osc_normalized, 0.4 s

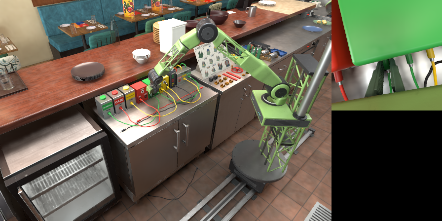R 985 -41 905, 18 -37 -91, -71 -69 15, 16. Base. Camera 758 1444 1913, 6 -79 -61, -100 -7 -1

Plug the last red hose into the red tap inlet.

[0.000, 0.003, 0.000, 0.000, 0.000, 0.000, 0.49, -0.001, -0.001, 0.001]
